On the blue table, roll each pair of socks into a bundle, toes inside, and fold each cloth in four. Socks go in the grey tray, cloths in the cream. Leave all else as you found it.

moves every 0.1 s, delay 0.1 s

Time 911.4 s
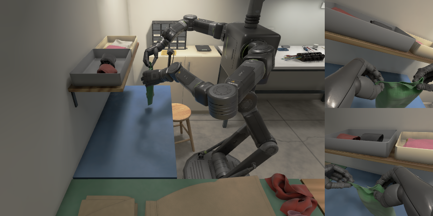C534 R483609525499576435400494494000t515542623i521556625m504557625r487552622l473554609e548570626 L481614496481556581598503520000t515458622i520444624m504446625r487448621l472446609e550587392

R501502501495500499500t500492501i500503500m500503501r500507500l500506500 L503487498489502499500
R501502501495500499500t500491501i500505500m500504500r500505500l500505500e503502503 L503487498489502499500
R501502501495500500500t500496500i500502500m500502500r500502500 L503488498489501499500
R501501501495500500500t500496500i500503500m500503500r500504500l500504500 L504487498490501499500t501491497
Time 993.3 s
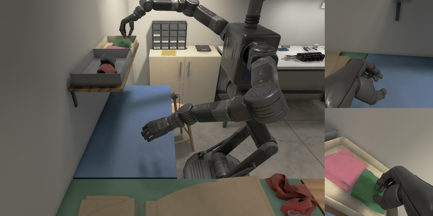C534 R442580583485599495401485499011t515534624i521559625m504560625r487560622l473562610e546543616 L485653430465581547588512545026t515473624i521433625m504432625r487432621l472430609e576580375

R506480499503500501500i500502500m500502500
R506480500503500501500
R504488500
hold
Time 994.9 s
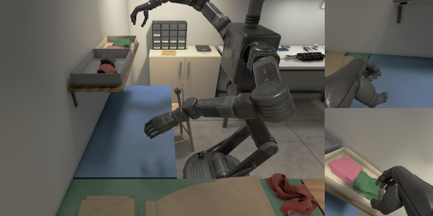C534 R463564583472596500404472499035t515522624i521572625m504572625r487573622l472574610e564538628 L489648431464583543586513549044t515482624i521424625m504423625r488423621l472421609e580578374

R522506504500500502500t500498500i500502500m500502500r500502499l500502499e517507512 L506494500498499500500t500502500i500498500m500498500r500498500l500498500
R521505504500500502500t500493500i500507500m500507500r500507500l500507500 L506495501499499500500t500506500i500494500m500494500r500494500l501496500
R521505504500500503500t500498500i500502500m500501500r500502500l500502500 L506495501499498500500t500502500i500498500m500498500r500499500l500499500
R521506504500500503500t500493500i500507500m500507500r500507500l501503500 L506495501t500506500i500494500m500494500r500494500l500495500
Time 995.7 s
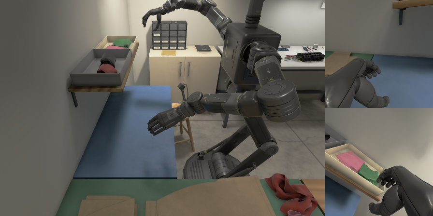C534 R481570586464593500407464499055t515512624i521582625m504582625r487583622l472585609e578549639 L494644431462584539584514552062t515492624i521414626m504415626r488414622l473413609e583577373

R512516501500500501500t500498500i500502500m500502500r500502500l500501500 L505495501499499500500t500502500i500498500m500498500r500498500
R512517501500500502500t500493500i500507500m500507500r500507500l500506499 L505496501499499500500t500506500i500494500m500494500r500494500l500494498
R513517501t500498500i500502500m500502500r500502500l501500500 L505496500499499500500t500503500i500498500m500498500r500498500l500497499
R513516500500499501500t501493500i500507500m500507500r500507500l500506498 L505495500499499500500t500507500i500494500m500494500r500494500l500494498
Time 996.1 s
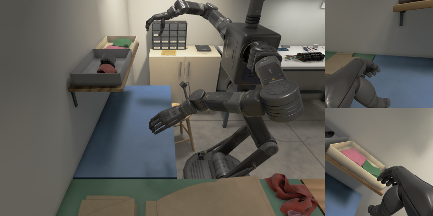C534 R486577586462592499408462499066t514506624i521587626m504588625r487588622l472590609e583555642 L496642431461584537583515553072t515496624i521409626m504410626r488409622l473408608e585577373

R512515500500499502500t501498500i500502500m500502500r500502500l500503499 L505495501499499499500t500503500i500498500m500497500r500498500l500497499
R512516501t500493500i500507500m500507500r500507500l499507498 L505496501499499499500t500506500i500494500m500494500r500494500l500495498
R513516501500500501500t500497500i500502500m500502500r501502500 L505495501499499500500t500503500i500497500m500497500r500497500
R512516501500500502500t500492500i500507500m500507500r501507500l499507497 L505495500t500505500i500495500m500494500r500494500l499495498
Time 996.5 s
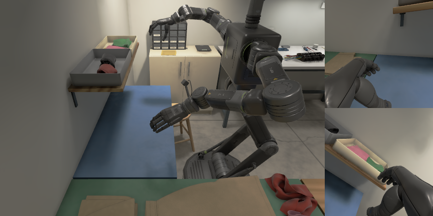C534 R491584586459591499409459498077t515501624i521593626m504593625r487594622l473594608e587562644 L498640431461585535583515554083t515502624i521404626m504404626r487404622l473404606e586577373

R512516501t500497500i500502500m500503500r500502500l500505498 L505495500499499500500m500497500r500497500
R512517501500499501500t500493499i500506500m500508500r500507500l500507497 L505495501t501505499i500495499m500495499r500495500l500496498
R511515501500499501500i500505499r500505500l500505498 L504496500499499500500
R507509500 L502497500500499500500m500497500
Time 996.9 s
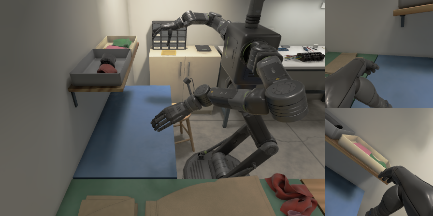C534 R497591587457590499410457497090t515494624i521599626m504600625r488599622l472599605e593570646 L501638431461586533582516555094t515508624i521399626m504399626r487398622l472399604e588576372

Lt500501500
hold
hold
hold
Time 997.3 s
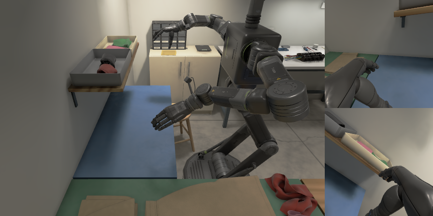C534 R499593587457590499410457497096t515491624i522604625m504604625r488604622l472603603e595572646 L501638431460586533581516556096t515510624i521396625m504396625r487396622l472397603e589576372

hold
R499500500 L499500500
R498500500 L498501500
hold
hold
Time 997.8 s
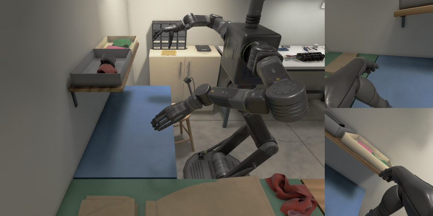C534 R498594587457590499410457497096t515491624i522604625m504604625r488604622l472603603e595572646 L501638431460586533581516556096t515510624i521396625m504396625r487396622l472397603e588576372

hold
hold
L500499500
hold
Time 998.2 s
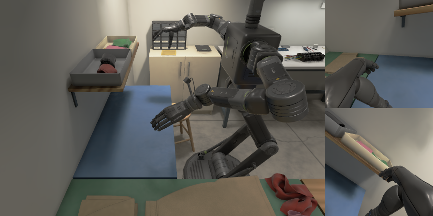C534 R498594587457590499410457497096t515491624i522604625m504604625r488604622l472603603e595571646 L501638431460586533581516556096t515510624i521396625m504396625r487396622l472397603e588576372

hold
hold
hold
hold
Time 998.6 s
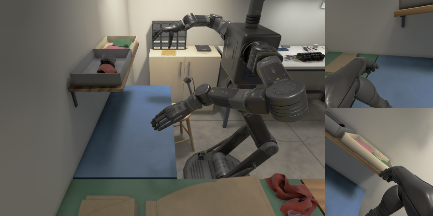C534 R498594587457590499410457497096t515491624i522604625m504604625r488604622l472603603e595571646 L501638431460586533581516556096t515510624i521396625m504396625r487396622l472397603e588576372

done
